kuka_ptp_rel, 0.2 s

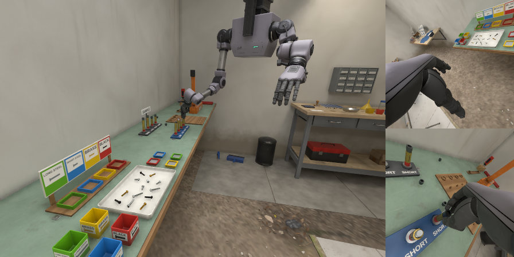R joints 1 1 73 -31 -94 123, 335 -382 90, 0 0 -100, -49 -87 0, 17, tips 15 30 124, 22 63 126, 5 62 125, -12 42 59, -27 39 53. L joints 25 25 91 25 -79 1, 592 425 353, 0 0 -100, -100 0 0, 96, tips 15 12 123, 26 -105 124, 5 -106 125, -16 -106 122, -40 -102 103. Torso joints 717. Base. Camera 1387 642 464, -72 -63 -31, -66 75 2

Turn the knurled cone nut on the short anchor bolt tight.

R: PTP_REL {A1 -7.47, A2 0.13, A3 6.93, A4 -4.40, A5 13.91, A6 -18.46}
R: GRIP(24.8)
R: SET_thumb({thumb_x 0.0, thumb_y -1.5, thumb_z 0.0})
R: SET_index({index_x 0.5, index_y 2.2, index_z 0.0})
R: SET_middle({middle_x 0.0, middle_y 1.8, middle_z 0.0})
R: SET_ring({ring_x 0.0, ring_y -1.0, ring_z 4.1})
R: SET_little({little_x 0.2, little_y -1.2, little_z 3.9})
